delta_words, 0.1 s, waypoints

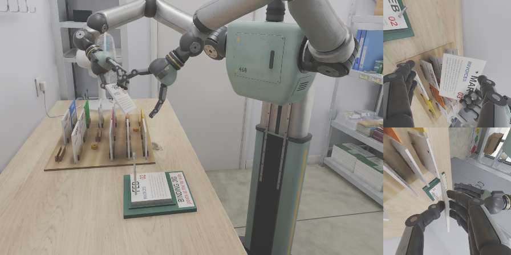R -243 231 1031, 63 60 -49, 73 -68 10, 1, tips 0 -12 144, 23 7 147, 0 7 147, -23 8 146. L -161 242 935, -70 71 -4, -71 -70 10, 126, tips 0 73 145, 23 -71 147, 0 -71 147, -23 -71 147. Base. Camera 485, 1 34 94, 100 -3 0

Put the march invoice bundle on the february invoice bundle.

R left 1 tipaway 0 close 1t500510496i500495498m500492496r500496498 L left 32 up 3 away 33 tipnear 1 cw 3 tipleft 8 close 1t500500500i500500500r500500500 B500500500
